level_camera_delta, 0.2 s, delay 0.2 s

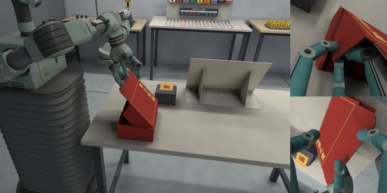R -64 414 872, 30 95 -8, -93 31 19, 71, tips 0 -43 146, 37 22 146, -38 22 147. L -42 560 1027, 65 74 -16, 53 -60 -60, 0, tips 0 6 146, 9 -3 145, -5 -2 145. Base. Camera 1469, 1 50 86, 100 -1 0

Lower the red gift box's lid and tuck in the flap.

R497517533501503498499t500500500i500500500m500500500 L501502502500500501523t500479486i472514479m524513480 B500500500
